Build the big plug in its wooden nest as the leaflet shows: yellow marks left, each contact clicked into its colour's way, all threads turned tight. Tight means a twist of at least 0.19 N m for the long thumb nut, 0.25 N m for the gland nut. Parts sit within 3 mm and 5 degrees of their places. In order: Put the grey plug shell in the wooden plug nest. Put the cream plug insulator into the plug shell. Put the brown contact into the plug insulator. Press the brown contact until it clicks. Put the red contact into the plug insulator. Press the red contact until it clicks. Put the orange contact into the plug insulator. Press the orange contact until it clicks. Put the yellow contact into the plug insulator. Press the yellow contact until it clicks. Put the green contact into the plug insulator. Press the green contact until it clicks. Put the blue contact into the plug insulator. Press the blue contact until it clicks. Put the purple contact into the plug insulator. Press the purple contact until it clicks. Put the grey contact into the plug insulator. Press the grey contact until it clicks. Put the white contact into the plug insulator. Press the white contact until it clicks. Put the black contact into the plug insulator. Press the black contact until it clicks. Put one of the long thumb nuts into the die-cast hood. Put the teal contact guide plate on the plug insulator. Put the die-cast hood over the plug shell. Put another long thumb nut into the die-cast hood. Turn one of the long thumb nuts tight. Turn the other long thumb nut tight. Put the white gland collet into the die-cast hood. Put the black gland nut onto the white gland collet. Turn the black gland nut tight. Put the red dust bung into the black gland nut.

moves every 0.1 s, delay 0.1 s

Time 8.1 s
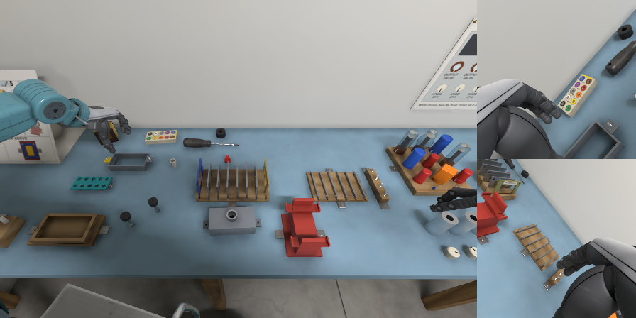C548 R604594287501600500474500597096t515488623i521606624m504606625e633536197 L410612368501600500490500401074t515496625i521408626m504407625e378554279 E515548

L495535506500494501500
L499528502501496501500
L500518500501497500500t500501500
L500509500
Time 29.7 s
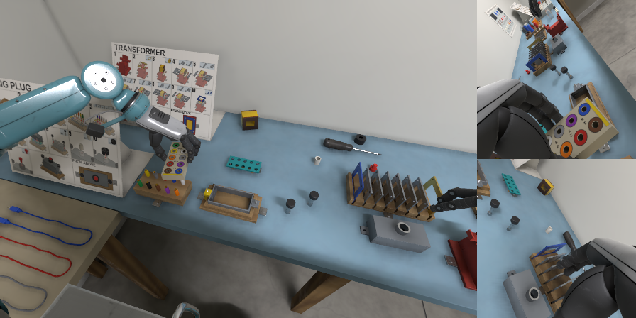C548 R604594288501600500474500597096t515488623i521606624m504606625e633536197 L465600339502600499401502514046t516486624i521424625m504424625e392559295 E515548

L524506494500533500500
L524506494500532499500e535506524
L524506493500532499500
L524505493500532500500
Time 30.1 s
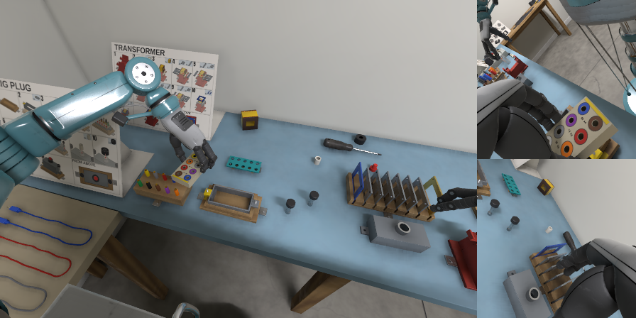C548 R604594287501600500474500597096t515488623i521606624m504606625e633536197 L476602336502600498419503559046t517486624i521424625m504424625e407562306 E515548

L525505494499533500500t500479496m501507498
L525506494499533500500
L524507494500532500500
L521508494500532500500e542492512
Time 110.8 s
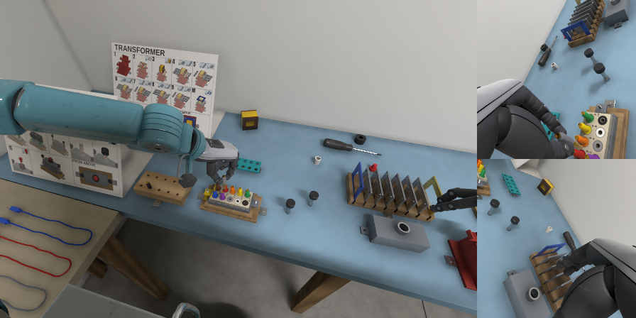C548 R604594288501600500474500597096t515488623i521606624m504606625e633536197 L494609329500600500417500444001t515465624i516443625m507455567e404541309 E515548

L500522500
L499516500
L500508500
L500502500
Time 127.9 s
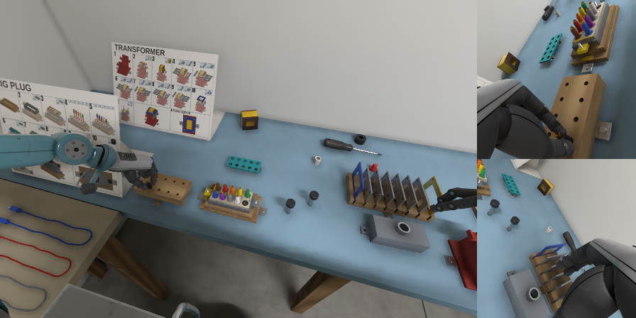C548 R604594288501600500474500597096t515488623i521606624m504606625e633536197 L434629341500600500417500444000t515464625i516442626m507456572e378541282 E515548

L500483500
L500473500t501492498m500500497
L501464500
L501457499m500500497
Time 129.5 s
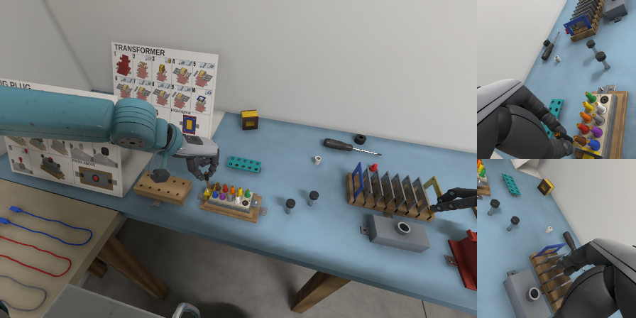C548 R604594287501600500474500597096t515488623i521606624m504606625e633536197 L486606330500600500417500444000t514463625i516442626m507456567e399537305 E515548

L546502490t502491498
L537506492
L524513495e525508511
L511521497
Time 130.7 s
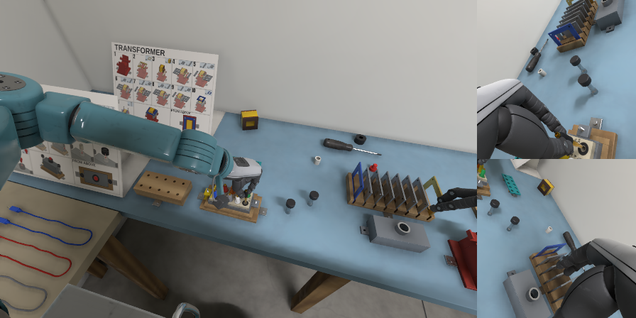C548 R604594288501600500474500597096t515488623i521606624m504606625e633536197 L505617326500600500417500444000t515463625i516442626m507456567e416546314 E515548

L499508501
L500509501
L500512500
L500514500
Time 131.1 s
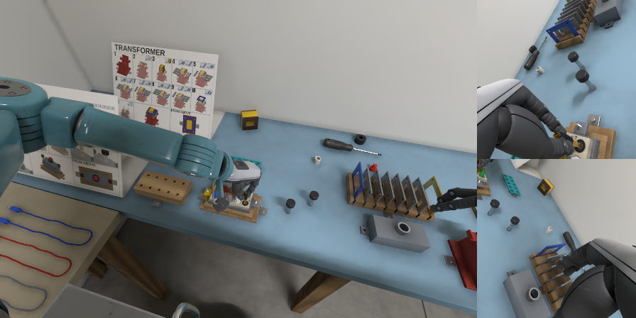C548 R604594288501600500474500597096t515488623i521606624m504606625e633536197 L505621326500600500417500444000t515463625i516442626m507456567e416549313 E515548

L500514500
L500511500
L500506500
hold
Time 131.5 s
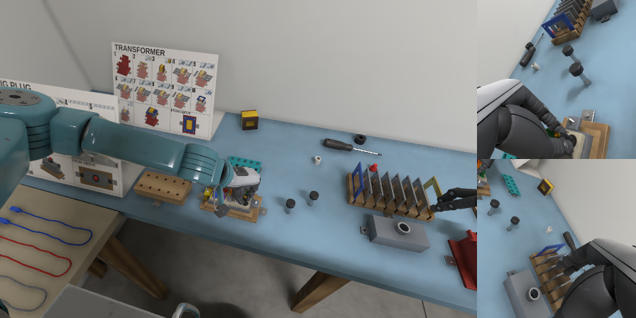C548 R604594288501600500474500597096t515488623i521606624m504606625e633536197 L505626326500600500417500444000t515463625i516442626m507456567e416552313 E515548

hold
Lt501493498i501507498
Lt500498500i500502500
Lt500501500i500499500
Lt500501500i500499500
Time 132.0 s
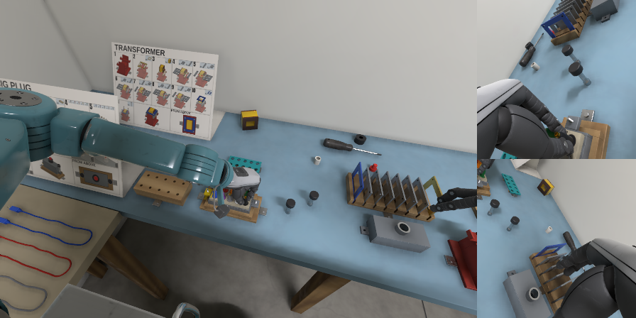C548 R604594288501600500474500597096t515488623i521606624m504606625e633536197 L505626326500600500417500444000t515464625i516441627m507456566e416552313 E515548

Lt500502499i500498499
Lt500502500i499498500
Lt500507499i499495499m500500501
Li499495500m500501503
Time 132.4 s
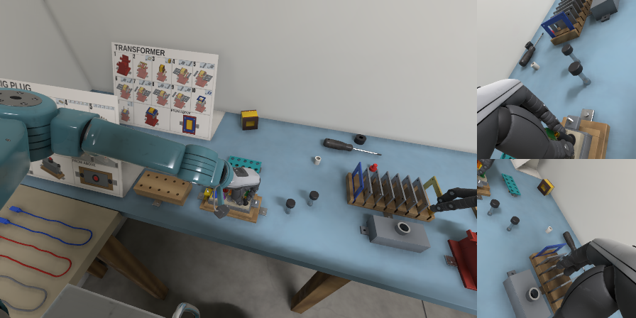C548 R604594288501600500474500597096t515488623i521606624m504606625e633536197 L505626326500600500417500444004t515467625i515439626m507456567e416552313 E515548

Lt501504499i500497499m500500505
Li500499500m500500505
Lm499500504
hold
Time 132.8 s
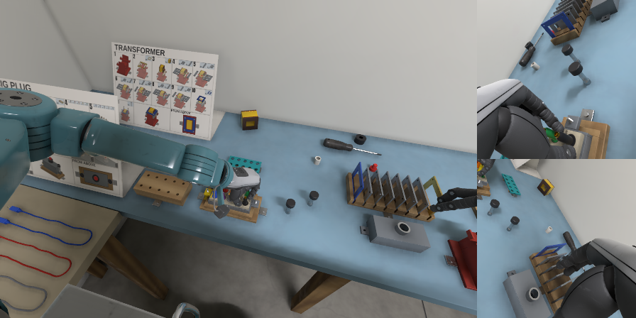C548 R604594288501600500474500597096t515488623i521606624m504606625e633536197 L505626326500600500417500444009t515470624i515435626m506457573e416552313 E515548

L500499500m500500502
L500494500
L499488499e498490501
L495484496e494487500
L491485492
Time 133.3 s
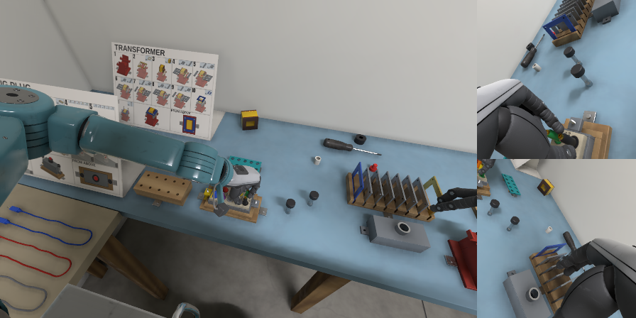C548 R604594288501600500474500597096t515488623i521606624m504606625e633536197 L505623325500600500417500444009t515471624i515436626m507457574e415548313 E515548

L491495492
L493504495
L496510497
L498512498
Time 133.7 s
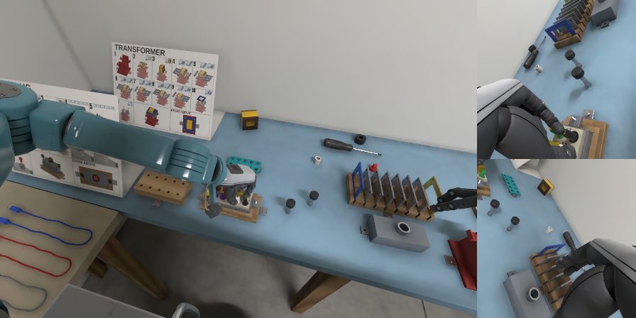C548 R604594288501600500474500597096t515488623i521606624m504606625e633536197 L502620323501600500417501444010t515471624i515435626m507457574e412548312 E515548

L498512499499499501500i500502500
Li500501500
hold
hold
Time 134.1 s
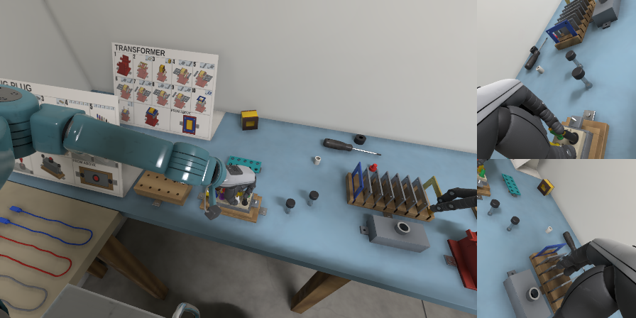C548 R604594288501600500474500597096t515488623i521606624m504606625e633536197 L502621324502600502418502443009t515471624i515437625m507457574e412549312 E515548

R503500499 L496505498
R508500497 L496497498
R515500495 L497483499
R519500493 L499470499
R517501492 L500471499e498480501
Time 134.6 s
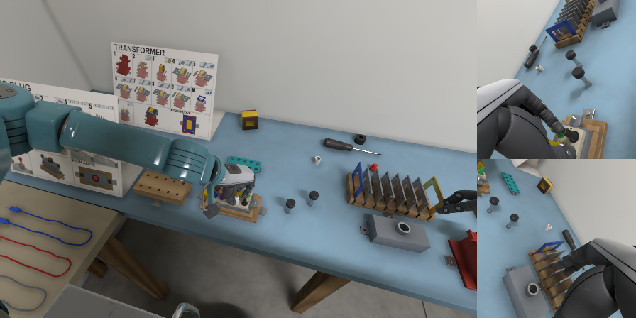C548 R608594286500600500474500597096t515488623i521606624m504606625e632534193 L501616323500600500418500443009t515471624i515436625m507457574e411545311 E515548

R512501495 L501481500
L501491501
R501500500
hold
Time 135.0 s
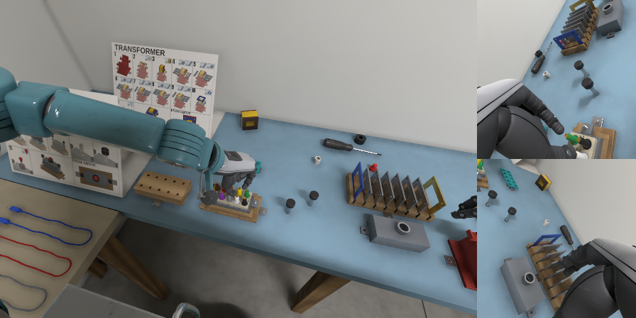C548 R612594284500600500474500597096t515488623i521606624m504606625e632532192 L501609323500600500418500443009t515471624i515436625m507457574e411541312 E515548

hold
Li500499500
Lt499504501i500493501m499500504
Lt499517503i502480503m498495523
Lt500531501i505469501m497472544
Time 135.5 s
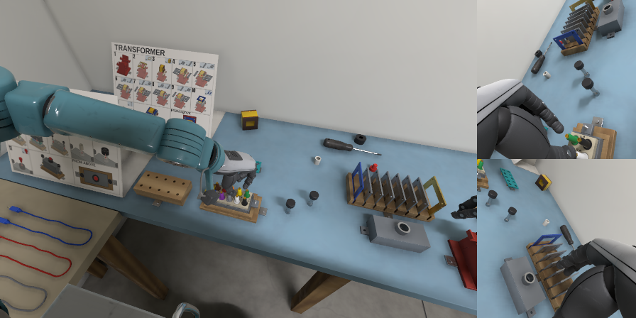C548 R612594284501600500474500597096t515488623i521606624m504606625e632532192 L502609323500600500418500443017t515475625i515429627m505457581e411541312 E515548

Lt500536498i505468498m500448545
Lt501527496i503477496m503448528
Li505487497m501462508
Lm501481500
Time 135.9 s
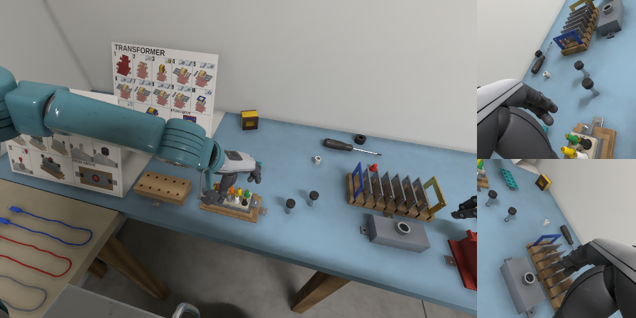C548 R612594284501600500474500597096t515488623i521606624m504606625e632532192 L502609323500600500418500443095t515510623i521396625m507403626e411541312 E515548

hold
Lm500496500
hold
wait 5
L505500500500499500500t500491502i500503501m500503500
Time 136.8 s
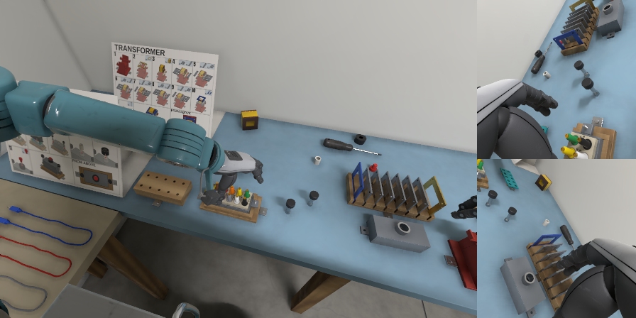C548 R612594284501600500474500597096t515488623i521606624m504606625e632532192 L502609323500600500418500443096t515512623i524394624m506394625e411541312 E515548

L513500500500497500500t500485502i500508501m500508500
L525500501500494500500t500483501i500511501m500512500
L536500502501491500500t500487500i500512500m500512500
L545500503501488500500t499489500i500511500m500512500e551505514
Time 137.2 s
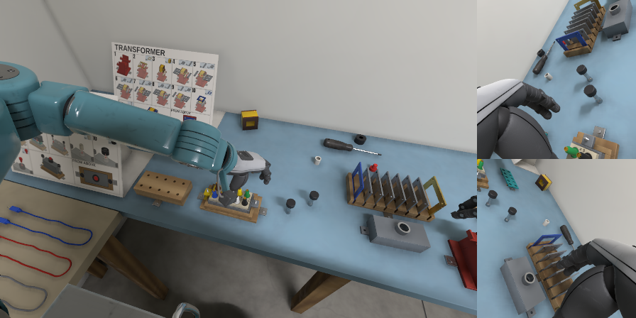C548 R612594284501600500474500597096t515488623i521606624m504606625e632532192 L511609323500600500423500436075t516495624i524406625m506405625e421543316 E515548

L550501502500487500500t499487500i500512500m500512500
L549505502500487500500t500490500i500512500m500512500
L544512502500487500500i500512500m500512500
L531521501501490500500t500497500i500510500m500511500
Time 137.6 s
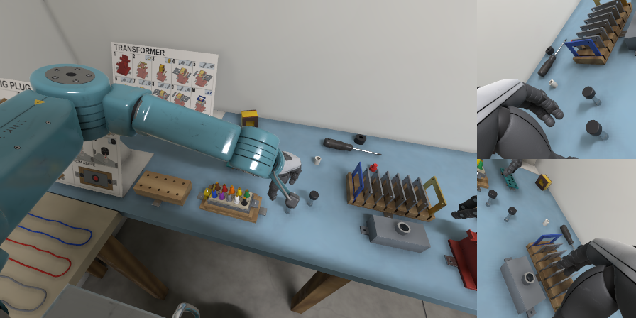C548 R612594284501600500474500597096t515488623i521606624m504606625e632532192 L532611324499600499437499423048t515483624i524420625m506419625e445547319 E515548

L518527501501494499500t500498500i500505500m500505500
L507524500500497499500t500498500i500503500m500504500e511513496
R500500500 L501517500t500501500m500501500
L499508500501499500500t500496499i499504499m500503499
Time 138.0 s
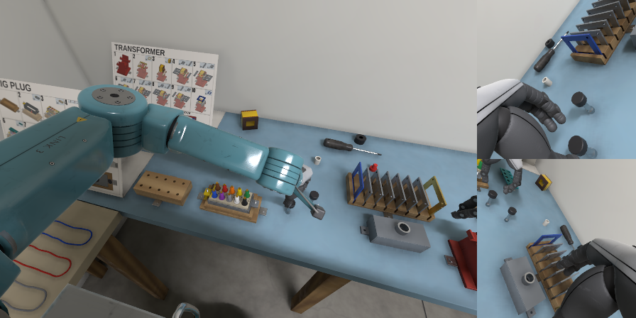C548 R612594284501600500474500597096t515488623i521606624m504606625e632532192 L537621324500600500442500419040t515482624i524426626m506426625e452554317 E515548

Lt500499500i500501500m500501500
L500500500t500497500i500502500m500501500
Lt500496500i500502500m500502500
Lt500499500i500499500m500499500
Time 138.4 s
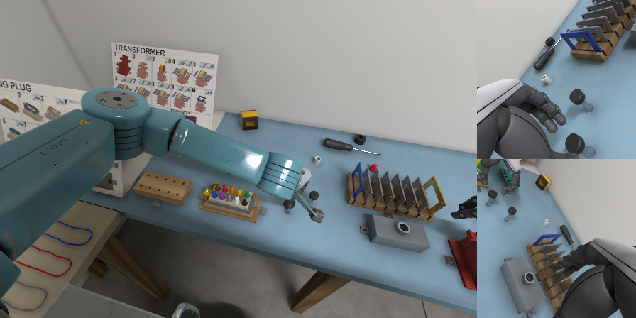C548 R612594284501600500474500597096t515488623i521606624m504606625e632532192 L536622324500600500442500418036t515479624i524428625m506428625e452554317 E515548

L500503501t500501500m500499500
L500507501499501500500
L501512500
L500515500
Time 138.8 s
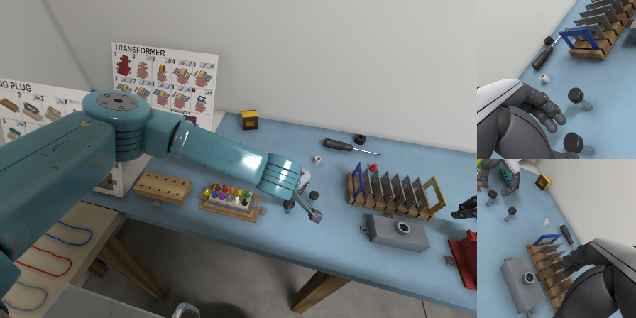C548 R612594284501600500474500597096t515488623i521606624m504606625e632532192 L537625325500600500441500419038t515480624i524427625m506427625e452556316 E515548

L500514500
L500509500
hold
L500501500
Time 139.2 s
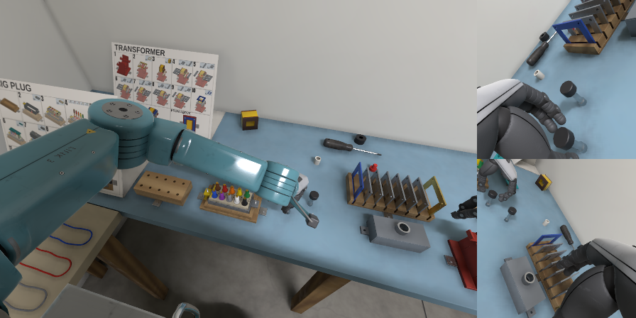C548 R612594284501600500474500597096t515488623i521606624m504606625e632532192 L536629325500600500441499419038t515480624i524427625m506427625e452559316 E515548

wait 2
Lt500495500i500505500m500505500
hold
Li500505500m500505500
Lt500496500i500505500m500505500
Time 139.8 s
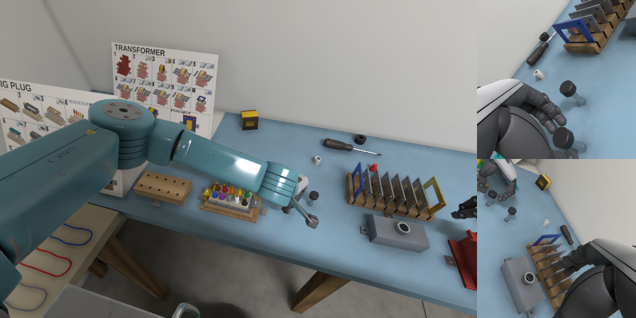C548 R612594284501600500474500597096t515488623i521606624m504606625e632532192 L537629325500600500441500419030t515476624i524431625m506431625e452559316 E515548

Lt500497500i500505500m500505500
Lt500497500i500505500m500505500
Lt500496500i500505500m500505500
Lt500496500i500505500m500505500
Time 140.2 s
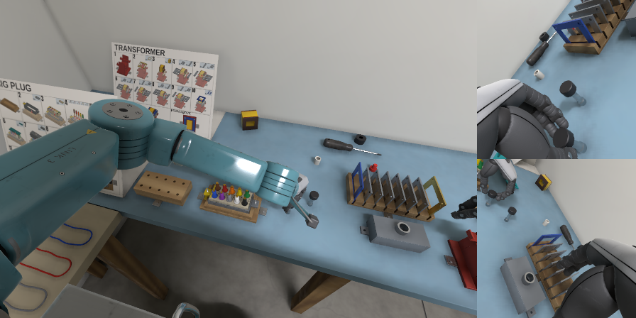C548 R612594284501600500474500597096t515488623i521606624m504606625e632532192 L537629325500600500441500419021t515473624i524437626m506437625e452559316 E515548

Lt500501500i499500500m500502500
Lt500496499i499502499m500501499
Lt501490497i499504498m500503498
Lt501488497
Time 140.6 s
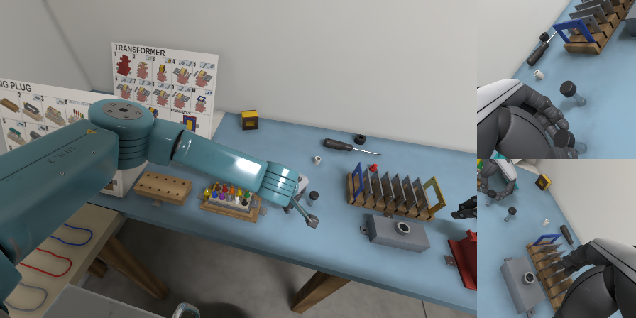C548 R612594284501600500474500597096t515488623i521606624m504606625e632532192 L537629325500600500441500419020t515473624i523437625m506438625e452559316 E515548

L500497500
L500491500i499505499m500505499
L500479500i499506499m500505498
L501466500e497478506
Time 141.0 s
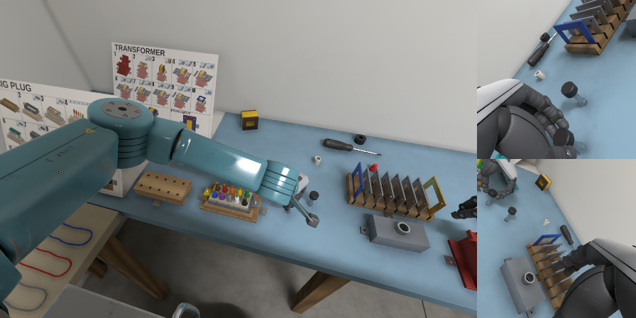C548 R612594284501600500474500597096t515488623i521606624m504606625e632532192 L537624325500600500441500419018t515471624i524437625m507438625e452556316 E515548

L499456501e496471507
L497449500500501500500t501489497e493469506
L486452500e482471505
L470462502500502500500i499506498e468477503
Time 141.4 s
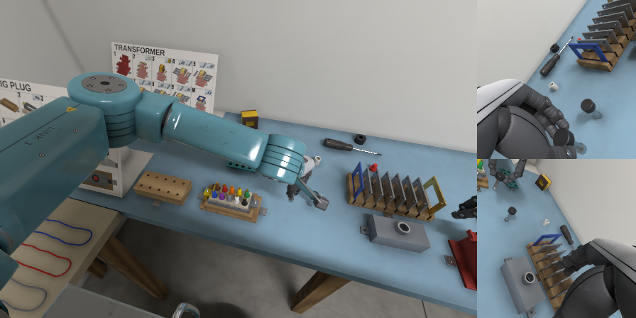C548 R612594284500600500474500597096t515488623i521606624m504606625e632532192 L535607325500600500441500419018t515471624i524438626m507438625e448544319 E515548

L456476503500503500500m499505498e454484500
L448488503500503500500e445488496
L446494503
L445496503500502501500
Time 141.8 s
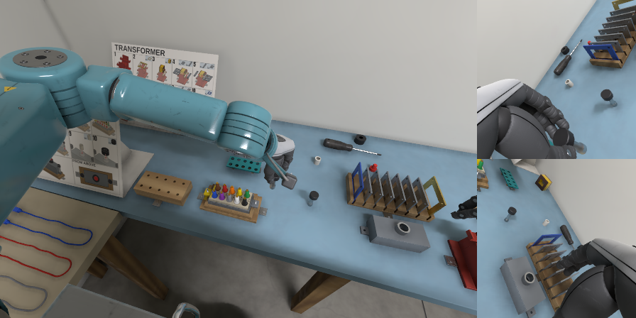C548 R612594284500600500474500597096t515488623i521606624m504606625e632532192 L516597326501600500438501422018t515471624i524438626m506438625e425538317 E515548

L445497502499503501500
L445497502499503500500
L445497503500502500500e444495468
L445497503500502500500e449495463
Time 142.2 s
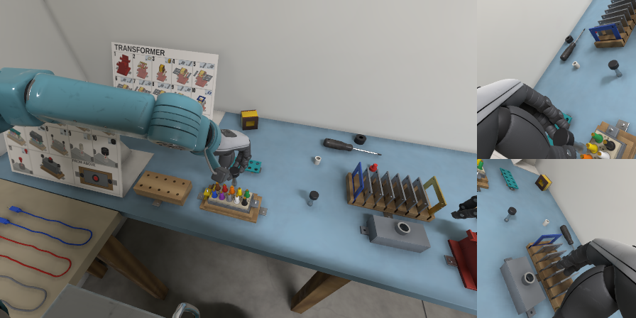C548 R612594284500600500474500597096t515488623i521606624m504606625e632532192 L493596327501600500435501424018t515471624i524438626m506438625e400537306 E515548

L445496503500502501500e450496458
L445496503500503501500e455498454
L445496503
L445497503499502500500
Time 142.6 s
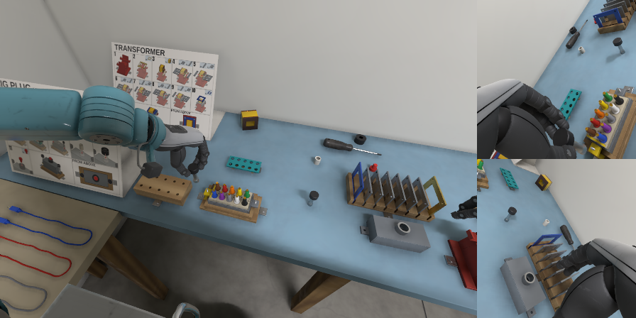C548 R612594284500600500474500597096t515488623i521606624m504606625e632532192 L469594328500600501432501426018t515471624i524438626m506438625e380537286 E515548

L447497503499503500500
L451497503
L461498502500502501500
L475498502
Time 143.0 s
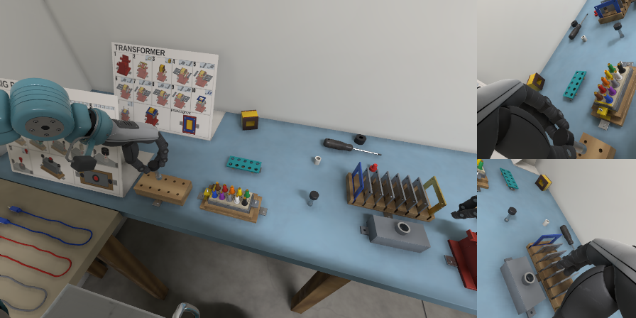C548 R612594284500600500474500597096t515488623i521606624m504606625e632532192 L447593329501600500430501428018t515471624i524438626m506438625e371538268 E515548

L487499501
L494500501
hold
hold
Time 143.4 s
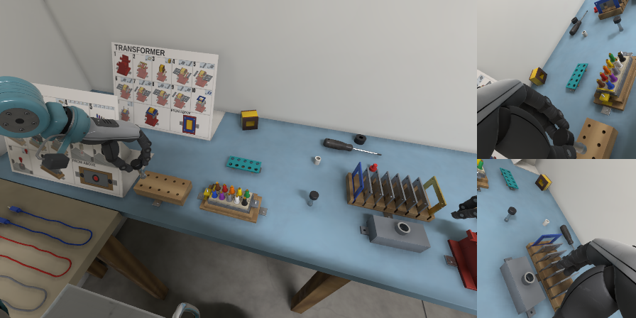C548 R612594284501600500474500597096t515488623i521606624m504606625e632532192 L442593330500600500430500429018t515471624i524438626m506438625e370538265 E515548

Lt500489497
B500503500
B500515500
B501530499
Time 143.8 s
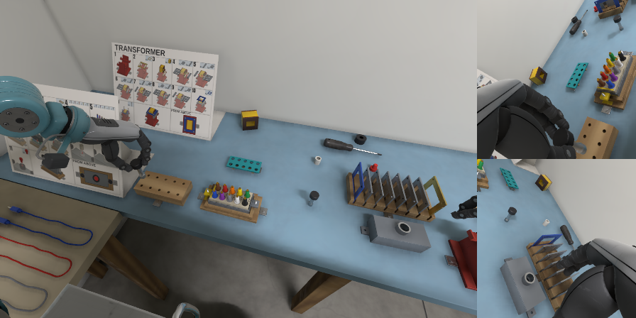C548 R612595284500600500474500597096t515488623i521606624m504606625e631532192 L441592330500600500430500429018t515471624i524438625m506438625e369538266 E515548

R496498501500500500500 B501544499
B501552499
B501555498
B501552498
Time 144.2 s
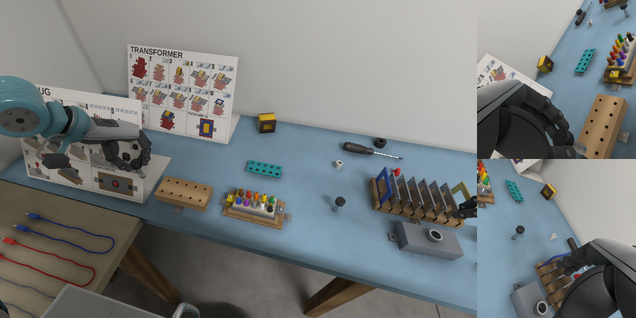C548 R612594284500600500474500597096t515488623i521606624m504606625e632532192 L442593330500600500429500429018t515471624i524438625m506438625e371538265 E515548

B501545499
B500533499
B500517500
hold
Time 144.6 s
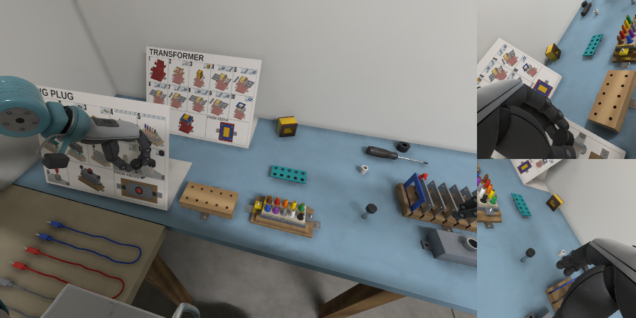C548 R613594284501600500474500597096t515488623i521606624m504606625e633532191 L442593330501600500429500429018t515471624i524438625m506438625e372538265 E515548

hold
hold
hold
hold
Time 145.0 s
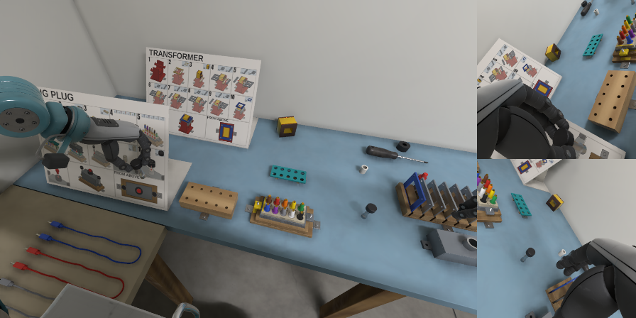C548 R612594284500600500474500597096t515488623i521606624m504606625e632532192 L442593330500600500430500429018t515471624i524438625m506438625e371538265 E515548

hold
hold
R496501504500501500500t500505501i500495501m500494500
R490501510500502500500t500511501i500489501m500489500
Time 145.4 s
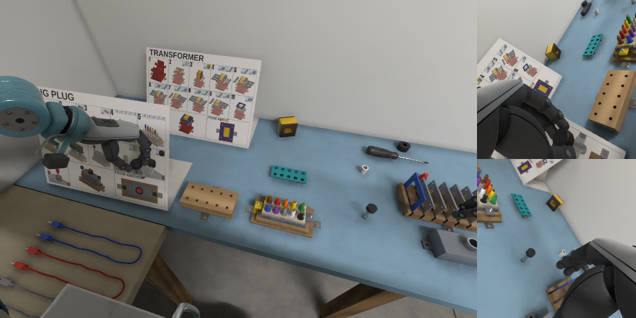C548 R612594285500600500475500597096t515489623i521604625m504605625e632533192 L442593330500600500430500429018t515471624i524438625m506438625e370538265 E515548

R482503518500503500500t500511501i500488501m500488500
R476505526500505500500t500513500i500488500m500488500
R469507532500506500500t500512500i500489500m500488500
R465507536500507500500t500504500i500498500m500499500
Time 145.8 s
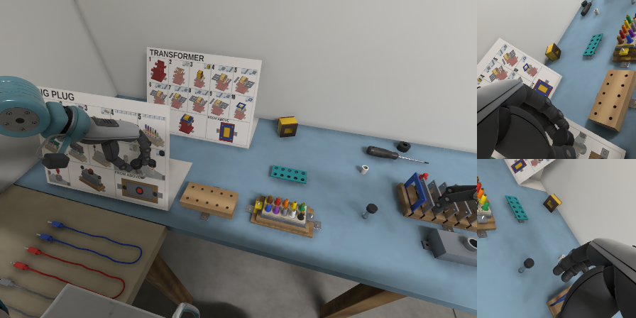C548 R602597295500600500481500598070t515504624i521589626m504590625e634541205 L442593330500600500430500429018t515471624i524438625m506438625e370538265 E515548

R464507538501507500500t501516500i500490500m500494500
R464507539501508500500t500503500i500497500
R463508538500508500500t500511500i500493500
R463508537500507500500t499496500i500501500e482523554
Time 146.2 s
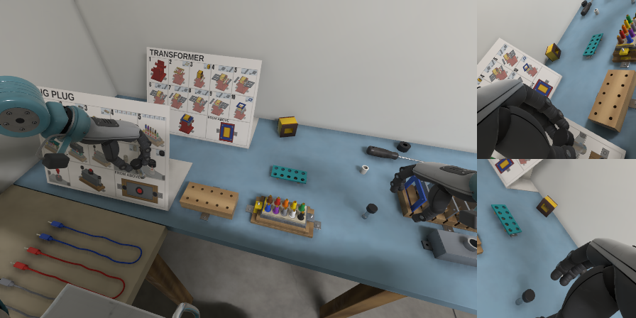C548 R586600311500600500492500600055t515513625i521582626m504584625e631555228 L442593330500600500430500429018t515471624i524438625m506438625e370538265 E515548

R464508537501507500500
R464508538501507500500t500495500
R463508537500507500500
R463507538500507500500
